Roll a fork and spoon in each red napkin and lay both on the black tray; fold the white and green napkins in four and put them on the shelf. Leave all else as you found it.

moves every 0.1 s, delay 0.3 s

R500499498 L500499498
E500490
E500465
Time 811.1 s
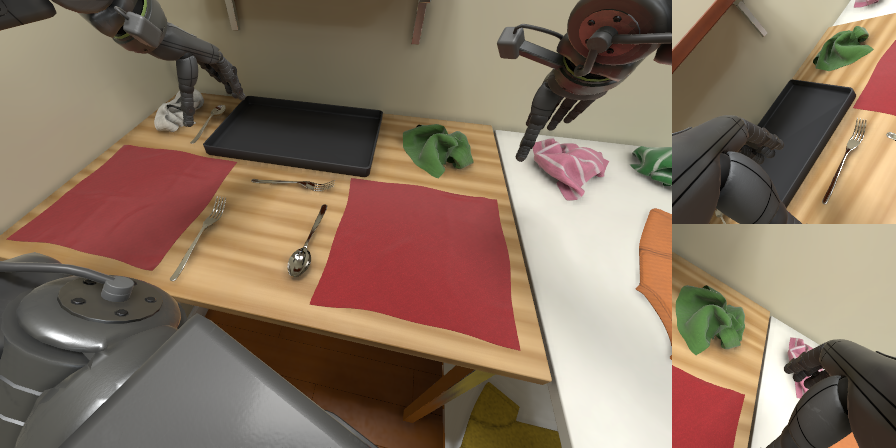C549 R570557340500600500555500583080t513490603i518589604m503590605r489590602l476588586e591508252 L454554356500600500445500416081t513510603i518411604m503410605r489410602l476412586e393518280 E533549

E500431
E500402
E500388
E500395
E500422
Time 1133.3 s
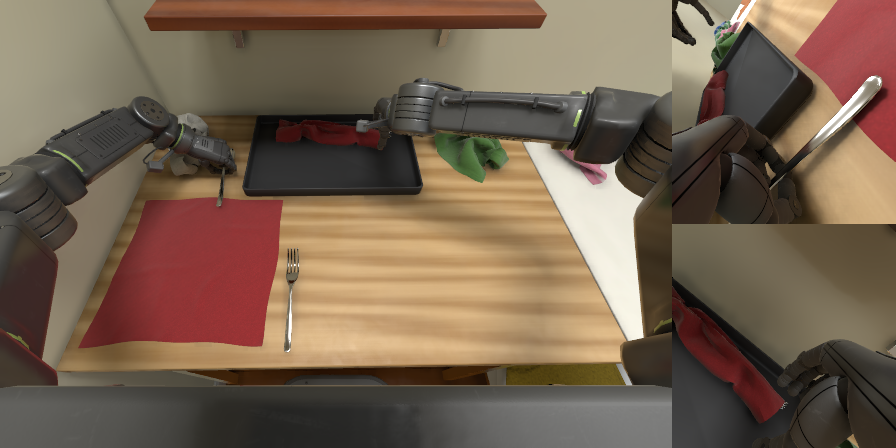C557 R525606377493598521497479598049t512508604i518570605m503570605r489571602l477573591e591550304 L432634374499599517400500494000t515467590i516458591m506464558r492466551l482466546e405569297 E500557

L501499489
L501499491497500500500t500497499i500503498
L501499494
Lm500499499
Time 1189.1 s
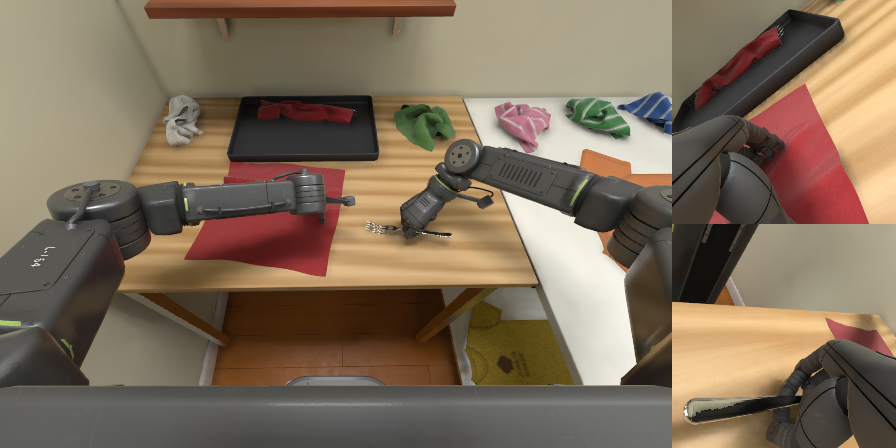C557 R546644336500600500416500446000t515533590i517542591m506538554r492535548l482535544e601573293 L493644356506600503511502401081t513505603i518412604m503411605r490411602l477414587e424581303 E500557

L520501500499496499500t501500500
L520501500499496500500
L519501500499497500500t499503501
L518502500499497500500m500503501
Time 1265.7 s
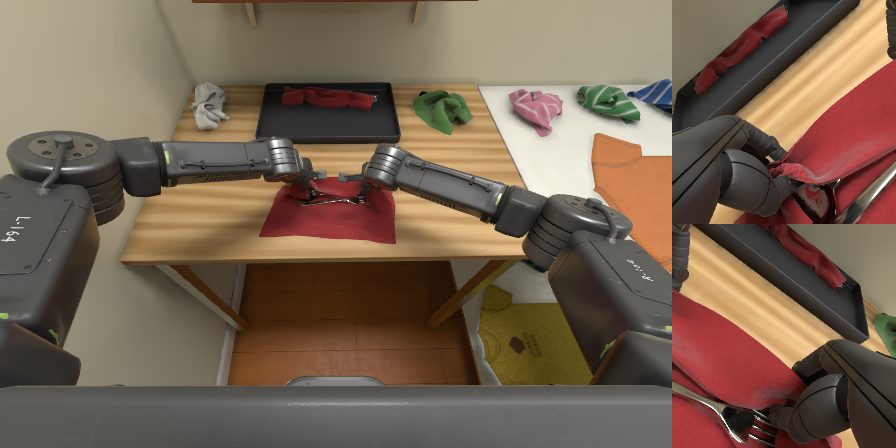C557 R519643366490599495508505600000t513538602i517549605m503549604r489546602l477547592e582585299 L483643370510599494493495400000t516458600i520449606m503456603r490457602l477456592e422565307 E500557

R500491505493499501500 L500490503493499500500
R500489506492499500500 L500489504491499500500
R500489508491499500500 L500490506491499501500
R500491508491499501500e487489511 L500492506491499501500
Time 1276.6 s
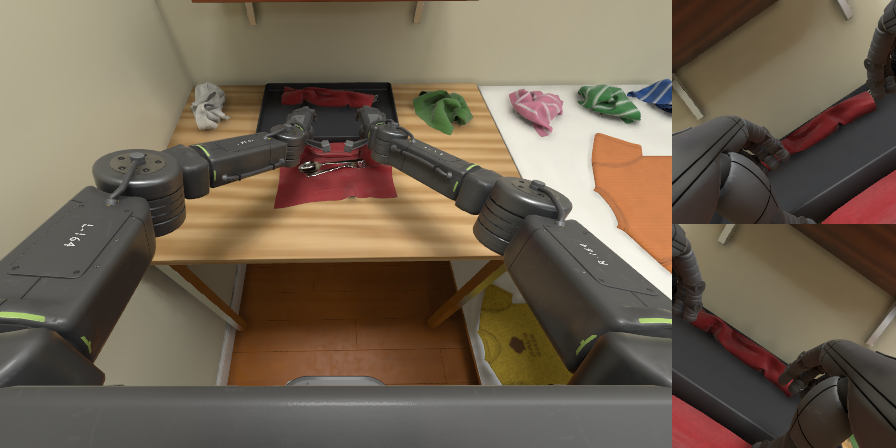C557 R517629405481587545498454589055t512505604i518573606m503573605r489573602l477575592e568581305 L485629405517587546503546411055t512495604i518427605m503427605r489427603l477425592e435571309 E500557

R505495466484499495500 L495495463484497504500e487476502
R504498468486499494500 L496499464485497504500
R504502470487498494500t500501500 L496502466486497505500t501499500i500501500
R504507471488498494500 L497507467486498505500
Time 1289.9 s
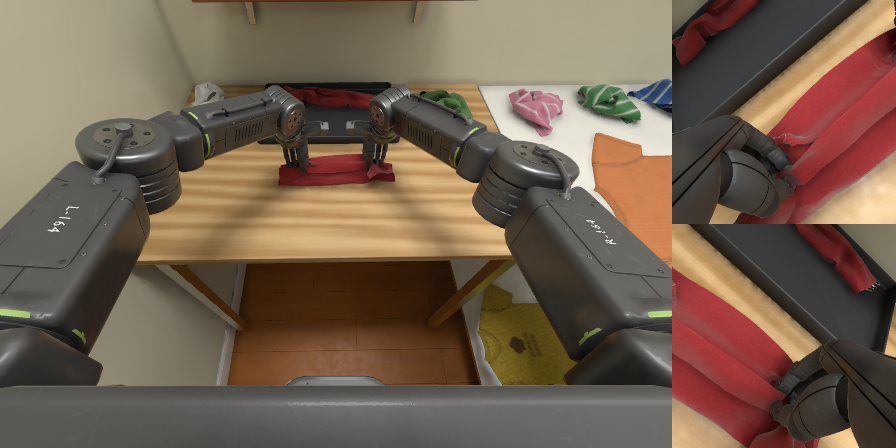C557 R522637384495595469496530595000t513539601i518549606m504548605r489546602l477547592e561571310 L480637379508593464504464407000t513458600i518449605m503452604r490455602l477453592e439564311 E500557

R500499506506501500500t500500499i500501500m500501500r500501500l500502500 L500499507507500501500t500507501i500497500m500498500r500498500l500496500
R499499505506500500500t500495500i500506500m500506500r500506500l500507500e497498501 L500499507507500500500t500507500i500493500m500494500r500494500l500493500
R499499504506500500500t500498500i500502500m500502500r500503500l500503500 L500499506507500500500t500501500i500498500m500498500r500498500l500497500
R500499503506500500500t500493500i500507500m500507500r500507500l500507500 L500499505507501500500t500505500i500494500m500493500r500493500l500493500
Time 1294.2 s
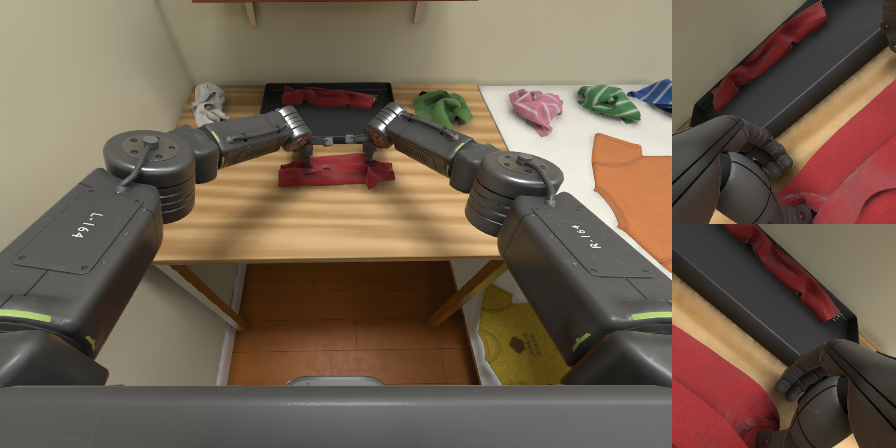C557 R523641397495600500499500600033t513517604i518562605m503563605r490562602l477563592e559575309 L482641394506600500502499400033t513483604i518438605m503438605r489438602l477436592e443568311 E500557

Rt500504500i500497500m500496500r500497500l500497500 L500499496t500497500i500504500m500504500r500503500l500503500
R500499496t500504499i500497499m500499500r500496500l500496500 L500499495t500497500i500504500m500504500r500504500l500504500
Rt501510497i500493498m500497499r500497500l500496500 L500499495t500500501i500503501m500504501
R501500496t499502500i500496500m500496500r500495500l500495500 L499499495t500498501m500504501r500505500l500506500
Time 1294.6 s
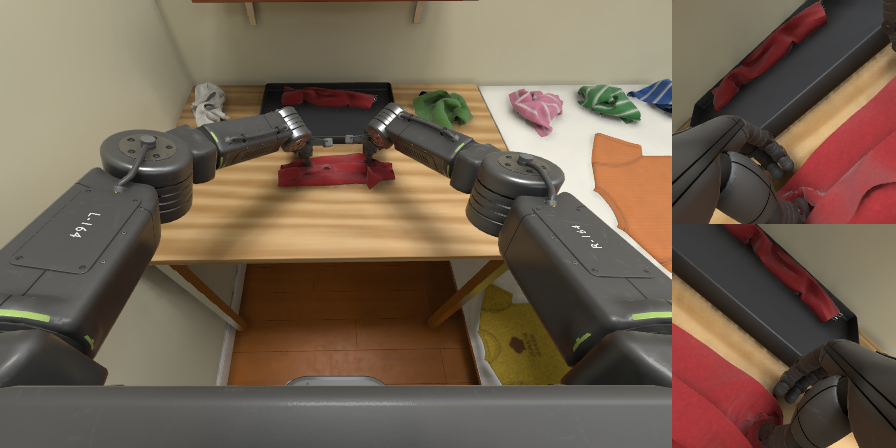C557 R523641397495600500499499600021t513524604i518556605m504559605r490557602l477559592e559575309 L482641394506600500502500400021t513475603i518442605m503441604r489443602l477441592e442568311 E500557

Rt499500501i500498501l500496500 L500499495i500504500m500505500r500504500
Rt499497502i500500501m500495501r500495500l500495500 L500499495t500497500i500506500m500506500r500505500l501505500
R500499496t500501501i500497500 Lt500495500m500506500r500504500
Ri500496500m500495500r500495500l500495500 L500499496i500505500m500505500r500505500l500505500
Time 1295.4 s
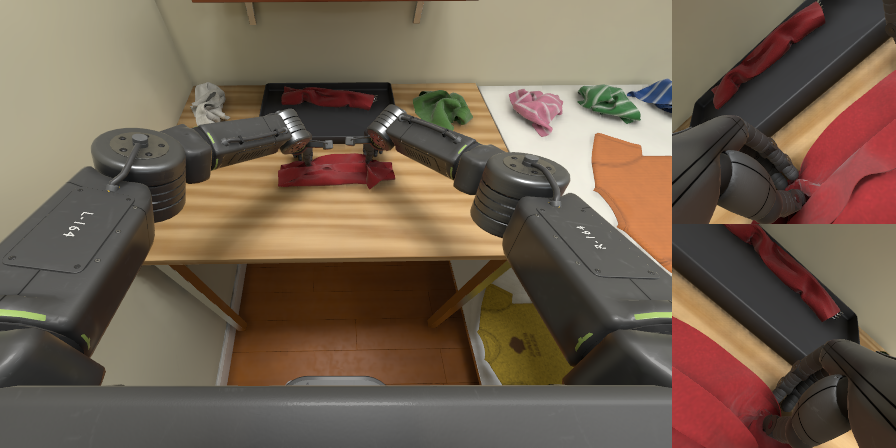C557 R523641396494600500499499600009t513528604i518549605m504550605r490547602l476548592e561575308 L482641392506600500502500400006t513470605i518452606m503453606r489453602l477452592e440568311 E500557

Rt500504500i500495500m500495500r500494500 Lt499495500i500506498m500506499r500506500
Rt500504500i500495500m500495500 Lt499494499i500505498
Rt500505500i500495499m500495500l500499500 Lt500493499
Rt500506500i500494498m500495499 Lt501486495i499506498m501504498
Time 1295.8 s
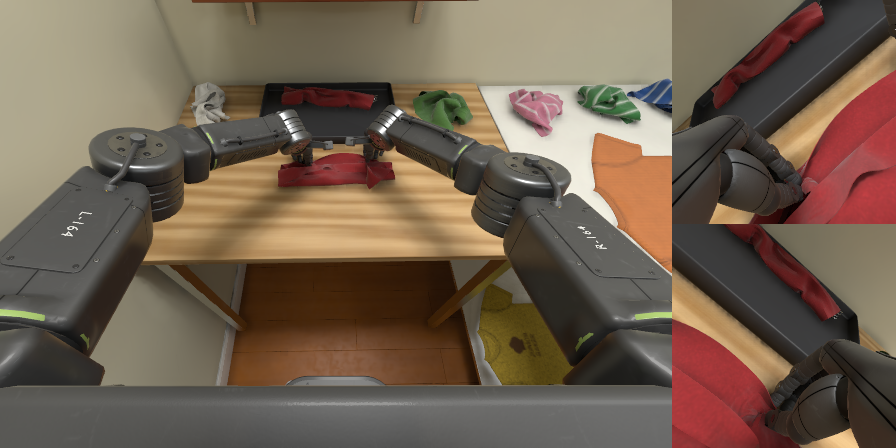C557 R523641396495600500499500600000t513533604i518545605m504544606r490541603l477541592e561575308 L482641391506600500502500400000t513467605i518458605m503459606r489459603l476459591e440567311 E500557

Rt500507499m500496499 Lt503476489i498511495m501507496
Rt501510496i499495498m500496498 Lt504469482i497516492m501509494
Rt502521491i498489496m501493496 Lt505472484i498518491
Rt504531484i498484493m501490495 Lt505474485
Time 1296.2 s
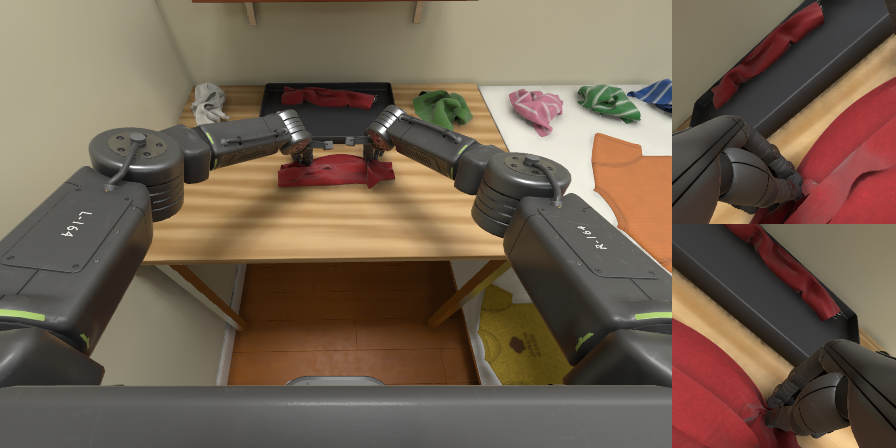C557 R523641396495600500499500600000t512533606i518543606m503541606r490538602l477540592e561575308 L482641391506600500502500400000t512462604i518457606m504461605r489462602l477460591e440567311 E500557

Rt504532483i498483492m501490494 Li497517492
R500499497
hold
Rt504529484
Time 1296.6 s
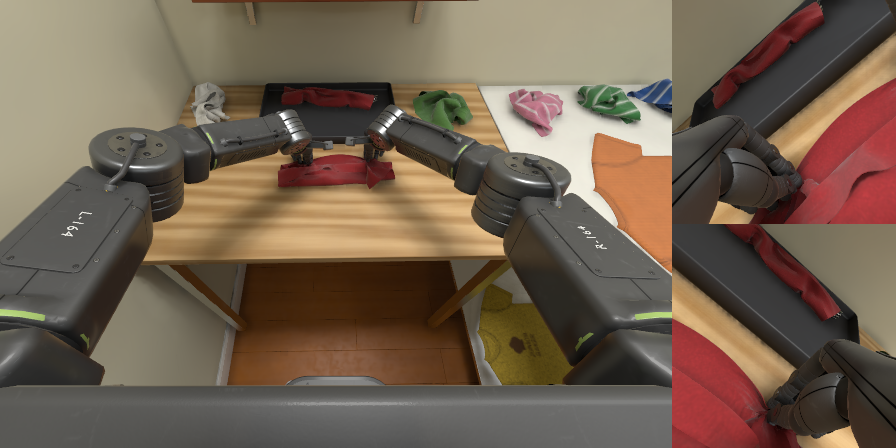C557 R523641396495600500499500600000t513536605i517542605m505541606r490538602l477540592e561575308 L482641391506600500502499400000t512459603i518458606m504461605r489462602l477460591e440567311 E500557

R500499498 Lm501508496
Lt504475486
hold
Li497516492m502508496
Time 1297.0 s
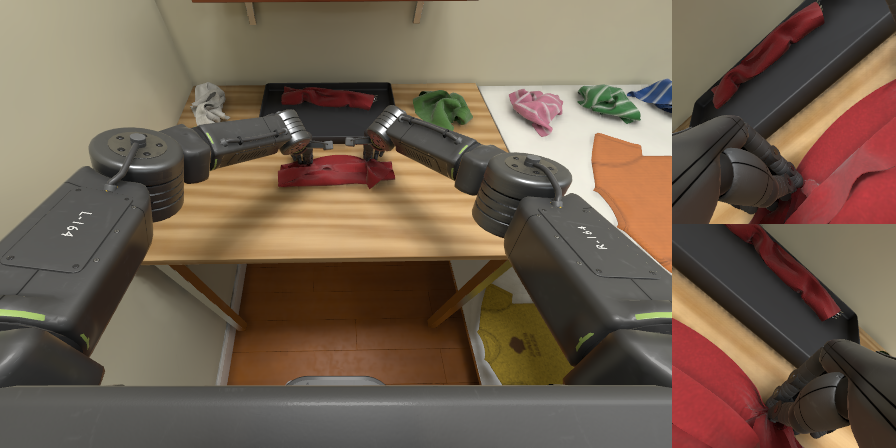C557 R523641395495600500499500600000t513537604i518542606m504540606r490538602l477540592e561575308 L482641391506600500502500400000t512458603i519459605m504461605r489462602l477460591e440567311 E500557

hold
Lt505478488
Li497517492
hold
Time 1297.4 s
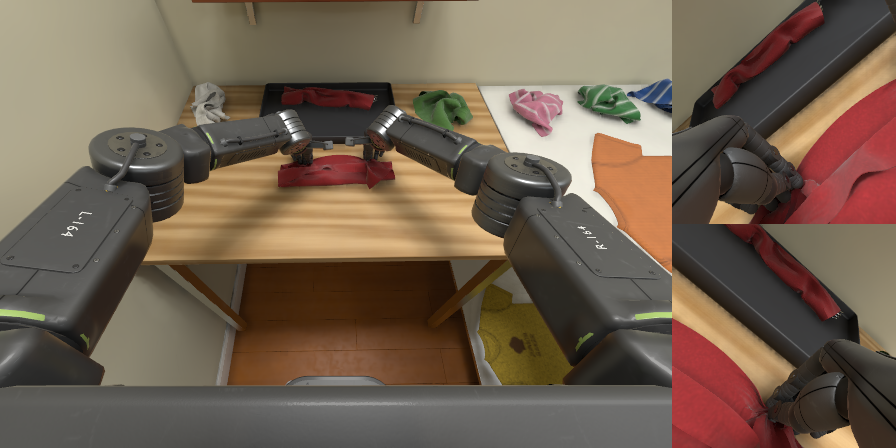C557 R523641395495600500499500600000t513538604i518542606m504541606r490538602l477540592e561575308 L482641391506600500502500400000t512455602i518459605m503462605r489462602l477460591e440567311 E500557

hold
Lt504478487
hold
hold
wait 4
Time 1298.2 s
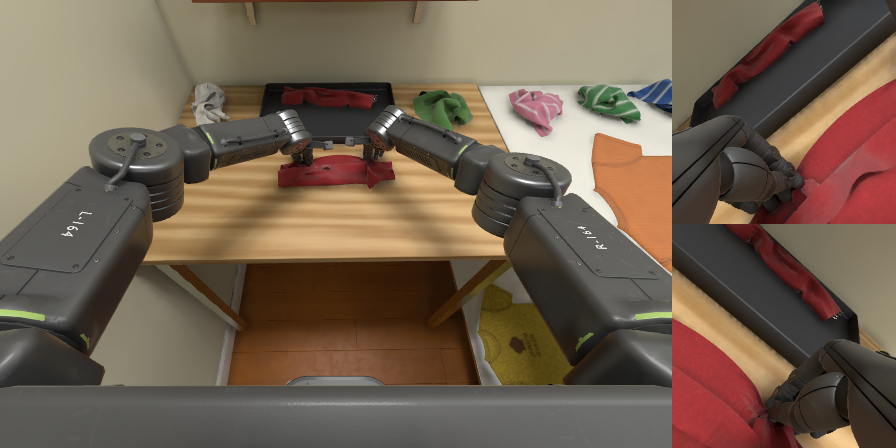C557 R523641395495600500499500600000t513538604i518542606m504541606r490538602l477540592e561575308 L482641391506600500502500400000t512455602i519459605m504462605r489462602l477460591e440567311 E500557

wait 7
R500497498 L500498498
R500495498 L500497498t503484491i497513494m501506496r500499500e503497501
R500493498 L500495499501500501500t502500498i499503498m500496499r500493500l499495501
R501492498 L500494499t500507502i499500500m499497500r500496500l500497500
R501491498 L500494499t499514502i498495500m499491501r500491500l500493500
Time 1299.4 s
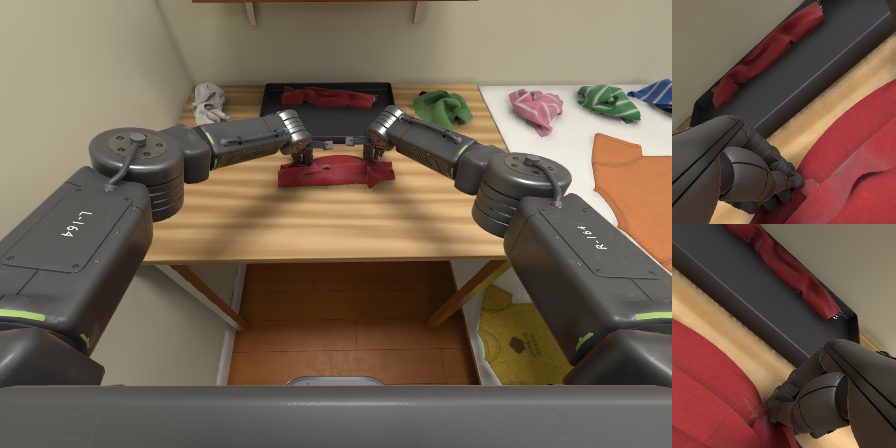C557 R523641395495600500499500600000t513538604i518542606m504541606r490538602l477540592e561575308 L482641391506600500502499400000t512455602i519459605m504462605r489462602l477460591e440567311 E500557

R500491498 L500495499500501500500t500511503i499498500m499495501r500497500l500497500
R500491498 Lt500515503i499494500m500491501r500493500l500493500
R500491498 L500497500t500509503i499497500m500495502r501500500l501498500
R500491498 L499498500t500515502i500491501m499489502r500495500l500494500
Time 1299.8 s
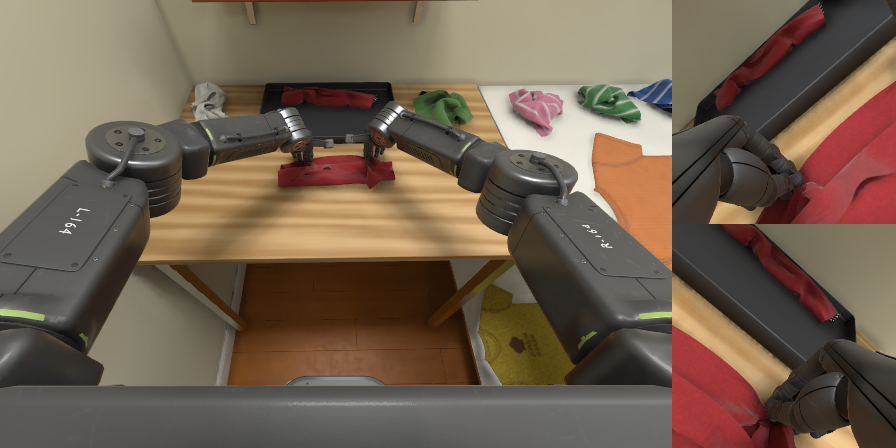C557 R523639395495600500499500600000t513538604i518542606m504540606r490538602l477540592e563574309 L482640392505600500502500400000t512456602i519456606m504460604r489456602l476456591e440565311 E500557

R500491497e500493503 L500499500t500511502i501494501m499493503r500501500l501500500
R500491497 L500499500t500516502i501491500m499488502r500495500l500495500
R500491496 L500499500t500505501i500496500m500498501r499500500l501500500
R500491497 L500499501t500507500i500491499m500494500r500494500l500494500
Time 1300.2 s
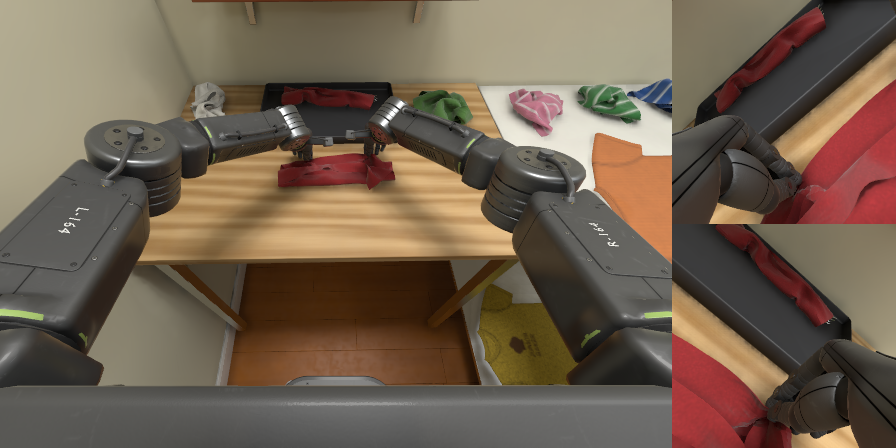C557 R523636395495600501499499600000t513538604i518542606m504540606r490538602l477540592e564572309 L482639392505600500501500400000t512462602i518454607m503456604r490451602l477449592e440565311 E500557

R500491496 Lt500503500i499497499m500498500r500498500l500498500
R500492497 L500499500t500507500i499493499m500492500r500492500l500492500
R500493497 L499498500t501502501i499499499m501497500r500497500l500497500
R500494497 L499498500t501507501i500494500m501493500r500493500l500493500
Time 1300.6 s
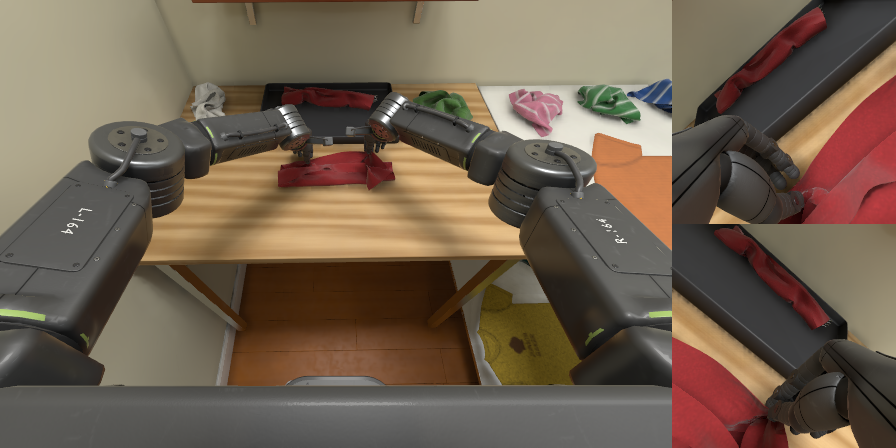C557 R523633395495600501499499600000t513538604i518542606m504541606r490538602l477540592e566570309 L482639393505600500501500400014t512474604i519447606m503448605r489448602l477446592e441566311 E500557

R500495497 Lt501510501i500491500m500491500r500491500l500491500
L500499499t500509500
hold
Lm500498500l500498500
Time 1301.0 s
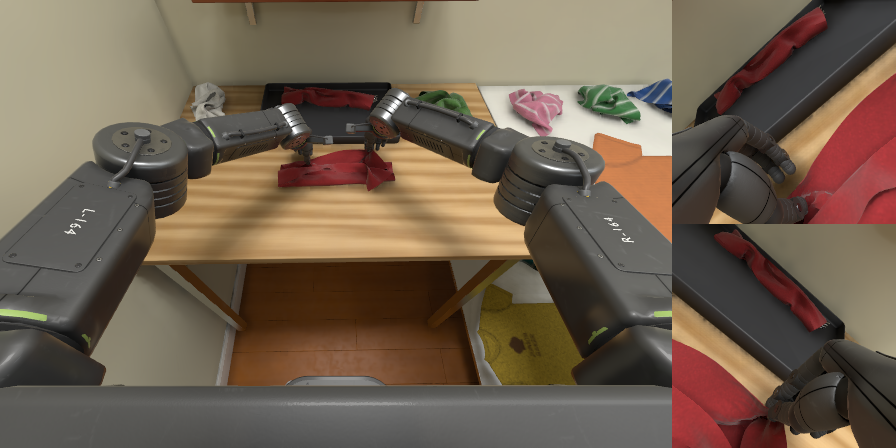C557 R523631394495600500499499600000t513538604i518542606m504540606r490538602l477540592e567569309 L482639394505600500501500400026t513480604i518442606m504441605r489441602l477439592e442566311 E500557

hold
hold
hold
hold
hold
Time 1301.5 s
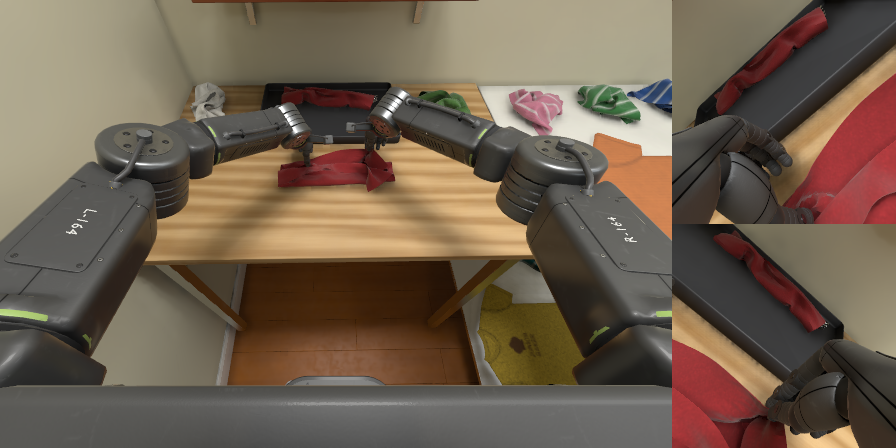C557 R523631394495600500499500600000t513538604i518542606m504541606r490538602l477540592e568569309 L482639394505600500501500400040t513487604i518435606m503434605r489434602l477432592e442566311 E500557

hold
hold
hold
hold
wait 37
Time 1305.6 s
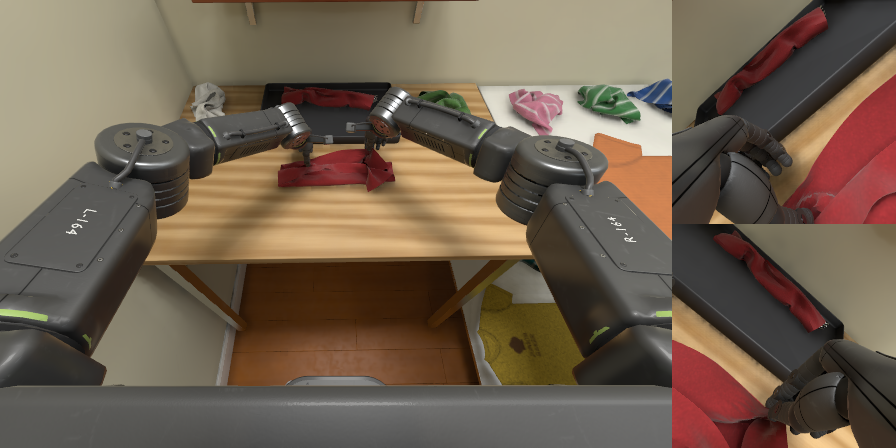C557 R523631394495600500499500600000t513538604i518542606m504541606r490538602l477540592e567569309 L482639394505600500501500400040t513487604i518435606m503434605r489434602l477432592e442566311 E500557

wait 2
R500497498500500501500 L500496498500500499500
R500494498499500502500 L501493498
R500492498499500503500 L502489498500500498500
R500491497500499504500 L503488498501499497500
R501491497500499504500 L503489498501499496500
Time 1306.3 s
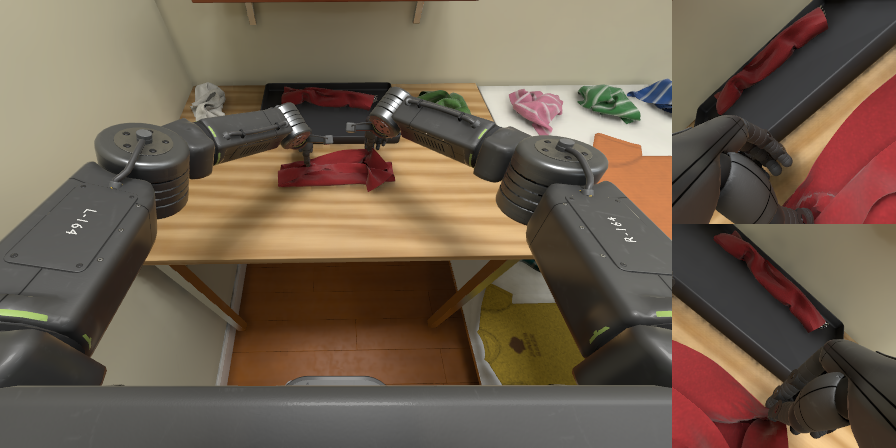C557 R523631394494600500499500600000t513538604i518542606m504541606r490538602l477540592e568569309 L482639394505600500501500400040t513487604i518435606m503434605r489434602l477432592e441566311 E500557

R501491497500499504500 L504491499500500496500
R500491498500500503500 L504493500500500496500
R500492498500500503500 L506495500500500496500
R500493498500500503500 L508496500500500496500
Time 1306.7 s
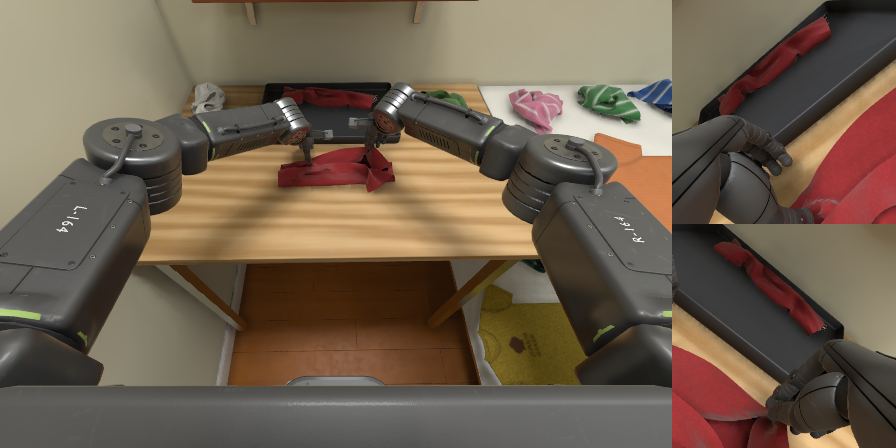C557 R523628394490599500499500600000t513538604i518542606m504541606r490538602l477540592e571568309 L483635394509600501501501400040t513487604i518435606m503434605r489434602l477432592e440564311 E500557

R500493497500500503500 L509497500500500496500
R499493497 L510497501500500496500
R499493497500500502500 L511498501500500496500
R499495498500500502500 L509498501500500496500
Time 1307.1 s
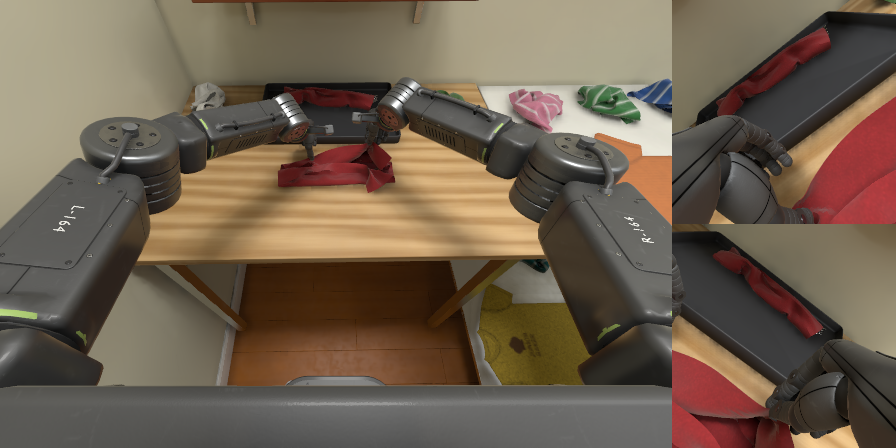C557 R523625394486599500498500600000t512539604i518543606m504542607r490538602l477540592e572567309 L486634395514599500501500400040t513487604i518435606m503434605r489434602l477432592e441565311 E500557

R500496498 L507499500
hold
L502499498501500499500
hold
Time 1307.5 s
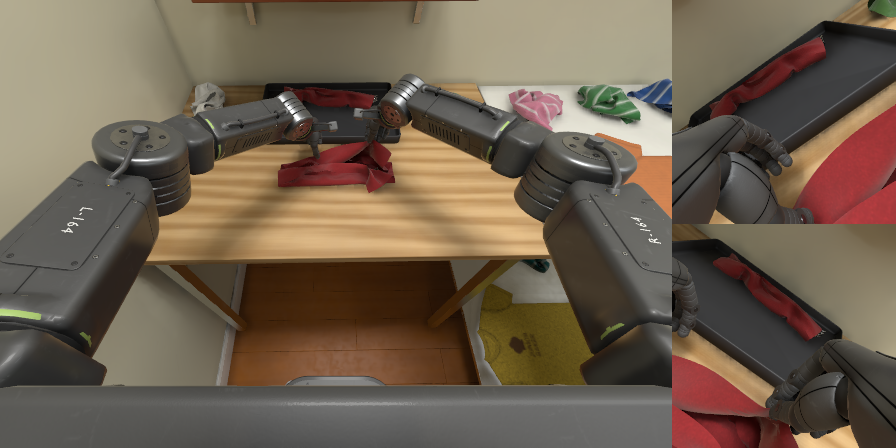C557 R522624393484599500498500600000t512539604i519543606m504542607r490538602l477540592e573567309 L489633396518598500501500400040t513487604i518435606m503434605r489434602l477432592e443566311 E500557

hold
hold
hold
hold
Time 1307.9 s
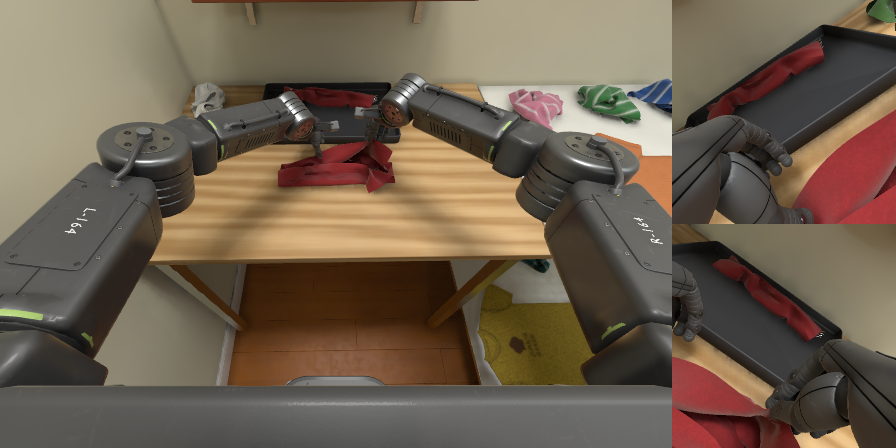C557 R522623393483599499498500600000t512540604i519543606m504542607r490538602l477540592e574567308 L490633396519598501501501400040t513487604i518435606m503434605r489434602l477432592e443566311 E500557

hold
hold
hold
hold
